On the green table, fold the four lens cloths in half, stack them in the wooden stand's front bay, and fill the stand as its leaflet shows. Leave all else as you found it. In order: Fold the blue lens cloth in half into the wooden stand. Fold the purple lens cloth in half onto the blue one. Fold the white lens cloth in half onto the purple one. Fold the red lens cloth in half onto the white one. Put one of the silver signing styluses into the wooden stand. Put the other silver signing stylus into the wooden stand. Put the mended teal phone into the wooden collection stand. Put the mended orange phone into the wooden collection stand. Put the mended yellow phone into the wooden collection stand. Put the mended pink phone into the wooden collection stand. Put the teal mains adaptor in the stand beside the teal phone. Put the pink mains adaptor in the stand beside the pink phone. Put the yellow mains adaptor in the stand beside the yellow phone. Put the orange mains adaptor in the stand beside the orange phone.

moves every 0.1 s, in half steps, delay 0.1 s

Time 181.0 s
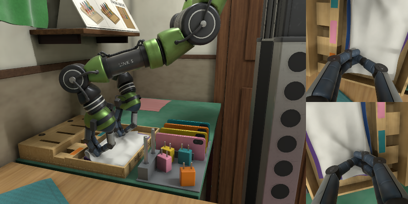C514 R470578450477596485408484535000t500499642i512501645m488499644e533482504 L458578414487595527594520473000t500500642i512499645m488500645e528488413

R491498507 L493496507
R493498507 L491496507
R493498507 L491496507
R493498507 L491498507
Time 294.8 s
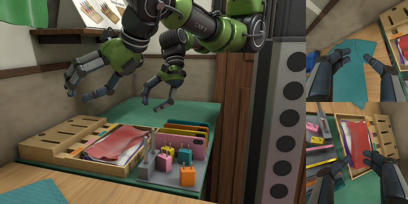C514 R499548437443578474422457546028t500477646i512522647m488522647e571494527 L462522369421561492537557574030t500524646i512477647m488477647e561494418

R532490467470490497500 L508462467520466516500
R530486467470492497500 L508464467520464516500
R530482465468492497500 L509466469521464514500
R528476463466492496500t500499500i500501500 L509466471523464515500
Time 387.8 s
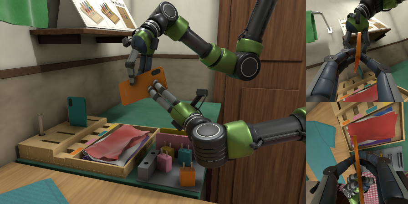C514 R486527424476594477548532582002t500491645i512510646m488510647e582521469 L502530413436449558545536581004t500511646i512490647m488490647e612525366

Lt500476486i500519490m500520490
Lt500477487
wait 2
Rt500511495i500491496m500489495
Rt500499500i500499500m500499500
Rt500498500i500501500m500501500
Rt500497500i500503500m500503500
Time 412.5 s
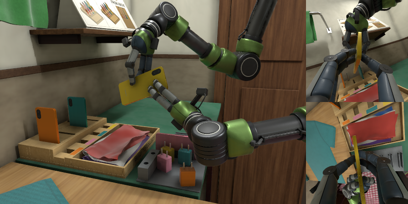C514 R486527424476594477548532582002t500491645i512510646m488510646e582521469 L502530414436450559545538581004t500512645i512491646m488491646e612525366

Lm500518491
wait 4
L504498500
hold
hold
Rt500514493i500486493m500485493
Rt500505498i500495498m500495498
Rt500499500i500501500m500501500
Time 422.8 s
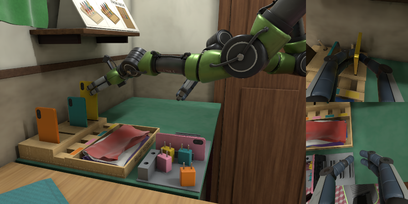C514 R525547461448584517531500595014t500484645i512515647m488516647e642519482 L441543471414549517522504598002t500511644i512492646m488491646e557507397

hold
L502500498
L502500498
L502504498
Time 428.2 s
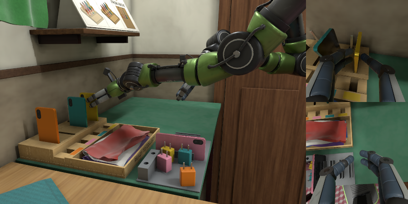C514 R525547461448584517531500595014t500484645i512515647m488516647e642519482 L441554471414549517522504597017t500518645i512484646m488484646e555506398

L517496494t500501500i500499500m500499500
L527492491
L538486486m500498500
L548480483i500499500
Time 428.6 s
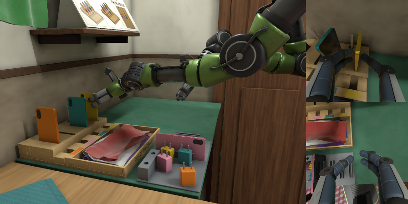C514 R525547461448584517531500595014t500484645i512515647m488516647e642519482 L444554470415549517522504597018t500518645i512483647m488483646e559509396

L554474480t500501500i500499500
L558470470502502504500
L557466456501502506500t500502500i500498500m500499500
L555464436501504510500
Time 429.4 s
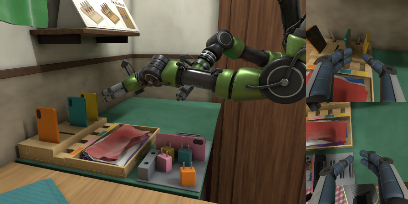C514 R525547461448584517531500595014t500484645i512515647m488516647e642519482 L460544454412541522526505596024t500521645i512480647m488480646e581522379

R500500496 L546464370503512528500t500501500i500499500
R500500484 L548466370503512530500
R498500466 L550470373505512531500
R494500441 L555476381505512531500
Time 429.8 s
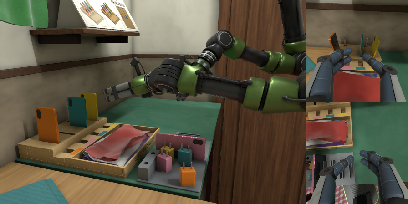C514 R525547459448584517531500595014t500484645i512515647m488516647e641520483 L467538433408527529532507595025t500522645i512479647m488480646e595525369

R491502421 L558480390505512531500
R488504404 L561484400503512530500
R486506392 L565486404503514530500
R486510390 L566488407505514533500
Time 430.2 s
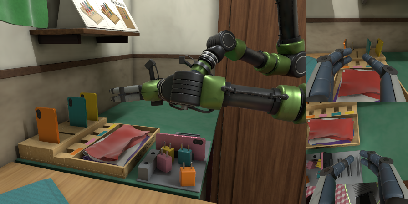C514 R523548447448584517532500595014t500484645i512515647m488516647e632522487 L476535416407512536537511592025t500522645i512479647m488480646e608525366

R485512394 L570488409505514533500
R486516402 L572488411504514535500
R487516412 L574490413504516535500
R488520424 L578494416504516537500
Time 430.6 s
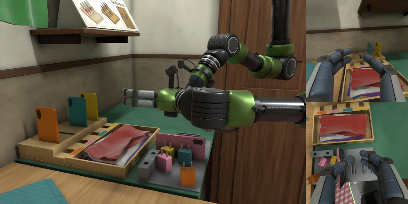C514 R520550430448584518532500595014t500484645i512515647m488516647e621524485 L487533401410494544543516589025t500522645i512479647m488480646e616524368

R491520435500500500500 L577494418506516539500
R492522447 L575496424506516537500
R494522459 L568498433505514533500
R495524471 L556500448503512526500
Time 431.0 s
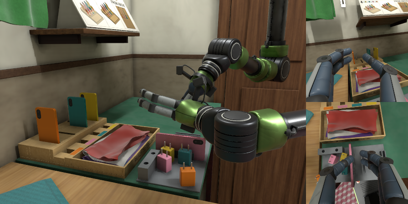C514 R518553420448584518532499595014t500484645i512515647m488516647e615525481 L500532388418475551547523586025t500522645i512479647m488480646e618524371

R496528481 L542500462502510520500
R495532487 L527500477
R495536493
R494538497
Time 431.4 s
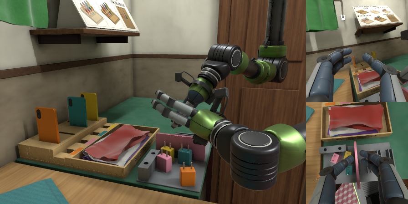C514 R517558416449584518532499595014t500484645i512515647m488516647e614525480 L506531382424466555548527583025t500522645i512479647m488480646e616524372

R496538500
R496536502
R498534502
R498530502
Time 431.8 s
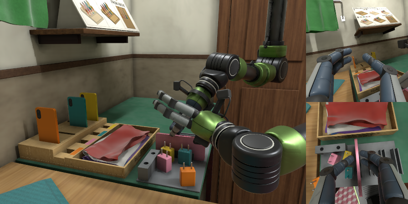C514 R515564416448584518532500595014t500484645i512515647m488516647e614525480 L507531381424466555548527583025t500522645i512479647m488480646e616524372

R500528502
R500520502
R500516502
hold
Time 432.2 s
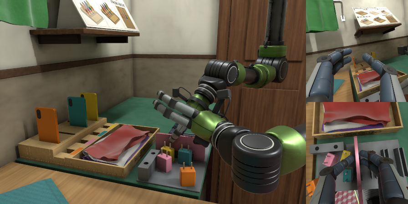C514 R515569416449584518532499595014t500484645i512515647m488516647e614525480 L506531381424466555548527583025t500522645i512479647m488480646e616524372

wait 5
L502500502
hold
hold
hold
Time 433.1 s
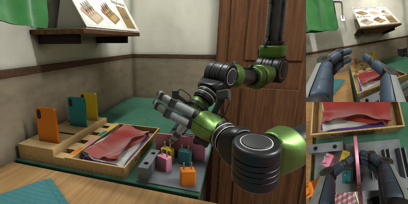C514 R515570416448584518532500595014t500484645i512515647m488516647e614525480 L506532382424466555548527583025t500522645i512479647m488480646e616524372

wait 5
Rt500503501i500496500m500496500
Rt500504501i500495500m500494500
Rt500505500i500494500m500494500
Rt500506500i500494500m500494500
Rt500502499i500494499m500493499
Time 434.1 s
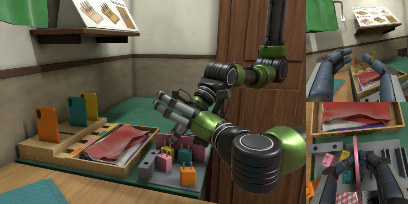C514 R515569416448584518532500595005t500488646i512510648m488510648e614525480 L506532382424466555548527583025t500522645i512479647m488480646e616524372

Rt500509496i500494497m500493497
Rt500517491i500488494m500487493
Rt500525486i500483491m500482490
Rt500523487
hold
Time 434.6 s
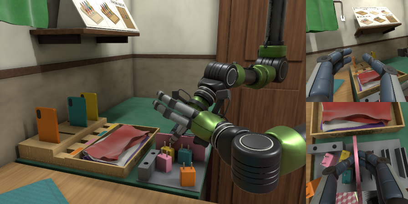C514 R515570416449584518532499595002t500490645i512509647m488509647e614525480 L506532382424466555548527583025t500522645i512479647m488480646e616524372

Rt500522488
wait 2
R502490500
R502480500
R502466500
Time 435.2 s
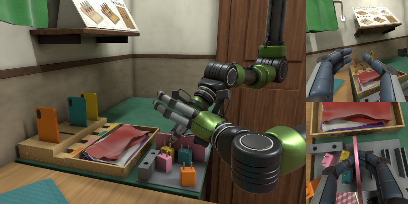C514 R515569416448584518532499595002t500490645i512509646m488509647e614525480 L506532382424466555548527583025t500522645i512479647m488480646e616524372

R502452500
R498430502496500500500
R494414503494502497500
R487406505492502495500
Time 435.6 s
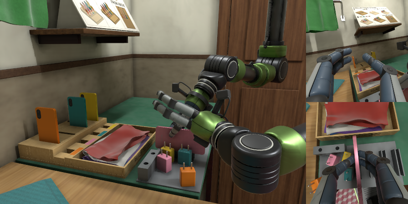C514 R514561416448584517532500595002t500490645i512509646m488509647e613525480 L506532382424466555548527583025t500522645i512479647m488480646e616524372

R481406506491504493500
R471412511487504491500
R458418514481506488500
R446424518474506483500
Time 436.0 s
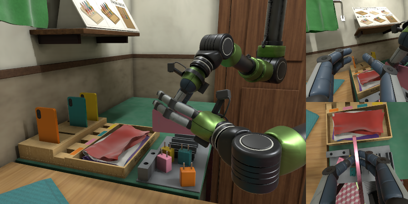C514 R511547417452587513534505594002t500490645i512509646m488509647e608525475 L506532382424466555548527583025t500522645i512479647m488480646e616524372

R434430519468508480500 L504498502
R425434522464510478500t500521489i500482491 L505500511502500502500
R421438524462510476500 L508504521501500506500
R423442524462510476500 L515514546501502510500
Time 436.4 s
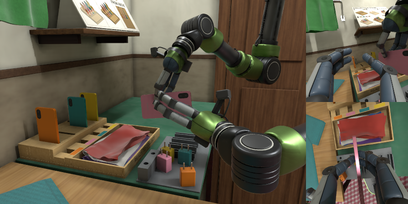C514 R500536420463593499539517590002t500490645i512509646m488509647e596524470 L507532382424466555548527583025t500522645i512479647m488480646e617524372

R429448523464510478500 L521520571502504516500
R440458520470508483500 L526526591502506520500
R452468517475506485500 L526524597502506520500
R468480513483504490500 L519516589502506516500
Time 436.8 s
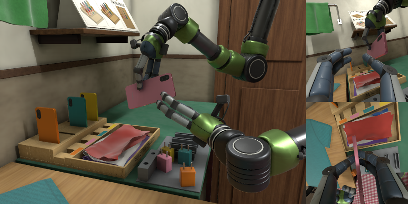C514 R489529423474595482546529584002t500490645i512509646m488509647e584521469 L509535393428458556547530583025t500522645i512479647m488480646e620524371

R483488506 L506506573501504512500
L494496558501504508500
L485488543
L487490527
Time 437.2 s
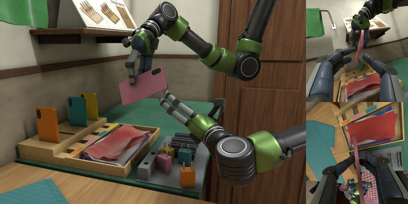C514 R486527424476594477548532582002t500490645i512509646m488509647e581521469 L510536405433453557547532582025t500522645i512479647m488480646e619524368

hold
L499496506
hold
hold
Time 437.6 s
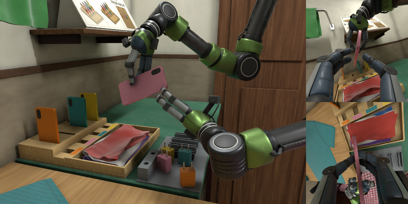C514 R486527424476594477548532581002t500490645i512509646m488509647e581521469 L509535408433452557547532582025t500522645i512479647m488480646e618524367

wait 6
L498496504498500504500
Rt500520490m500481490 L495494508497498506500i500501500
L489490513495498508500t500496499i500503499m500502500
L484486516495498508500t500498500i500503500
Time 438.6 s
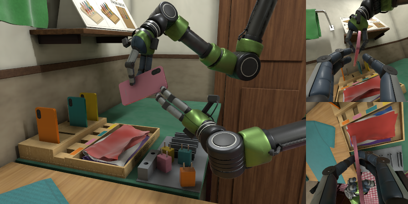C514 R486527424476594477548532582002t500490645i512509646m488509647e581521469 L508534409434452558546534582024t500521645i512480647m488480646e617524367

L480482520495498508500t500495499i500504499m500504499
L480482522t500499500i500502500m500502500
L482482520t500496499i500503499m500503499
L484484516t500500501i500500501m500500501
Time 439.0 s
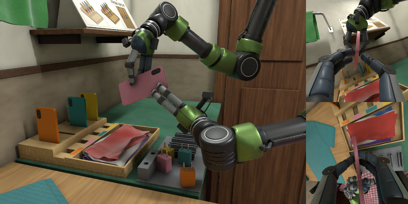C514 R486527424476594477548532582002t500490645i512509646m488509647e581521469 L504531412435451558544538581018t500518645i512483646m488483646e615525366

L489488513t500497500i500502500m500501500
L491490509t500502501i500499501m500498501
L495494506t500501500m500500501
hold
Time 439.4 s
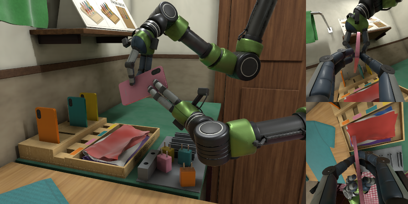C514 R486527424476594477548532582002t500490645i512509646m488509647e581521469 L502530413435451558544538581017t500517645i512483647m488482647e613525366

Lm500501500
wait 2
Lt500496501i500505500m500505500
Lm500505500
Lt500496500i500506500m500505500
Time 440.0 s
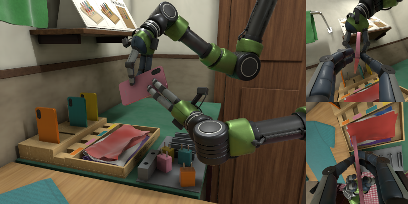C514 R486527424476594477548532582002t500490645i512509646m488509647e581521469 L502530414435451558544538581013t500516646i512486647m488486647e613525366

Lt500494500i500506500m500506500
Lt500494500i500506500m500505500
Li500506500m500505500
Lt500495498i500505498m500504498
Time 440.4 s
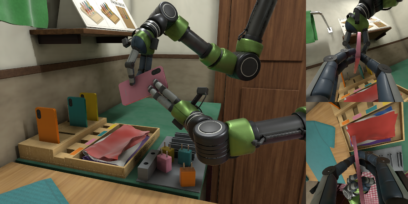C514 R486527424476594477548532582002t500490645i512509646m488509647e581521469 L502530414435451558544538581005t500512647i512490648m488490648e613525366

Lt500486492i500512494m500511494
Lt500477486i500518490m500518490
Lt500476485i500519489m500519490
Li500520490m500519491
Lt500477487
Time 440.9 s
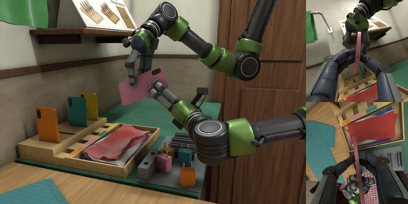C514 R486527424476594477548532582002t500490645i512509646m488509647e581521469 L502530414435451558544538582002t500510644i512491646m488491646e613525366

hold
Rt500520491i500481490m500480490
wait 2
Rt500510496i500490496m500490496
Rt500500499i500500501m500499500
Rt500499500i500501500m500501500
Rt500497500i500502500m500503500
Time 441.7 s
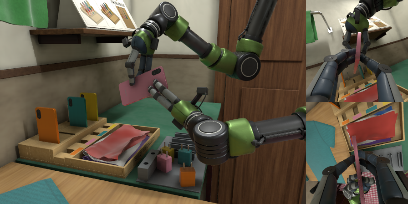C514 R486527424476594477548532581005t500488645i512510647m488511648e581521469 L502530414435451558544538582002t500510644i512491646m488491646e613525366

Rt500497500i500503499m500503499
Rt500494500i500506499m500506499
Rt500496500i500506499m500506499
Rt500497500i500506499m500504500
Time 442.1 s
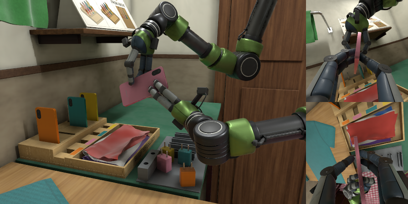C514 R486527424476594477548532581015t500483645i512516647m488516647e581521469 L502530414435451558544538581002t500510644i512491646m488491646e613525366

Rm500501500
Ri500500501
Ri500498500
hold
Ri500498500
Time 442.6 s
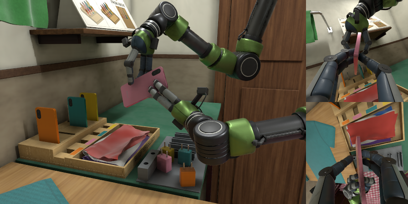C514 R486527424476594477548532581018t500482645i512518647m488517647e581521469 L502530414435451558544538581002t500510644i512491647m488491646e613525366

hold
hold
R504488500t500501500m500499500 Lt500478488i500521489m500520490
R504478502t500506498i500495498m500495498
R506464505t500511496i500491497m500491497
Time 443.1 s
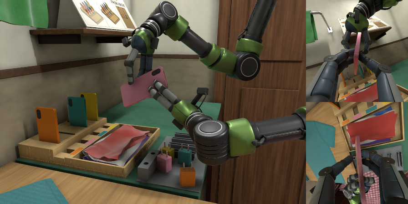C514 R486526424476594477548532582016t500484645i512517647m488516646e581521469 L502530414435451558544538581002t500510644i512491647m488491646e613525366

R511456509t500512495i500490496m500490496
R516462516t500507497i500493498m500493498
R525476525504500502500t500492503i500504502m500502501
R542500539509498507500t500489505m500503502
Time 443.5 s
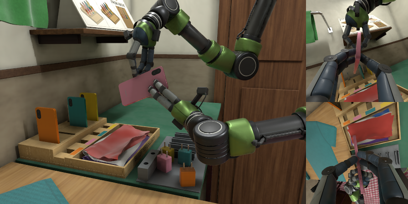C514 R488520426476594477548532582001t500492642i512509644m488511645e580520469 L502530413435451558544538582002t500510644i512491646m488491646e613525366

R560524555517496512500t500491504m500505502
R577544571524492517500m500502501 L502496502500498498500
R586554578530492519500 L500496502501496492500
R586558578532492520500 L498494504500494486500
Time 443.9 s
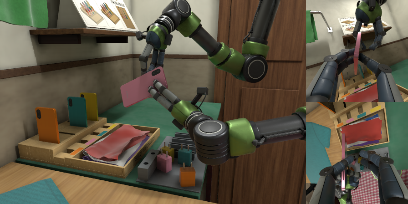C514 R498526436469594487543526586014t500484645i512515646m488515647e595524473 L502530414434452557544537582002t500510644i512491646m488491646e614525366

R582556575530492517500 L493494505498492480500
R577556569530492517500 L489492507497490475500
R574554564529492515500 L483492506497488472500
R572554560528492517500 L477492508497486468500
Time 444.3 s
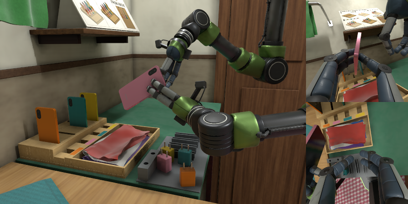C514 R511535448460592501537515592014t500484645i512515646m488515647e615525477 L500529415425462555544532583002t500510644i512491646m488491646e618524365

R568554558526494517500 L473494511497486468500
R563552553525494515500 L468492513497486468500
R555546546523494515500 L466492514497486468500
R544538537519496512500 L462492514497486468500
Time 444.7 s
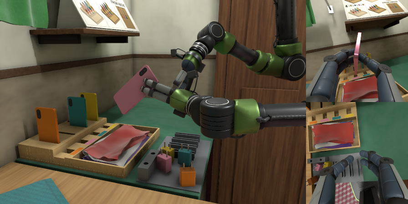C514 R521543457452587512533505594014t500484645i512515646m488515647e634522481 L495529416416478549543526586002t500510644i512491646m488491646e619524364

R533528528515496510500 L460492514497486468500
R520516516 L456494515499486468500
R511508507 L454494517499486468500
L452494517497486468500
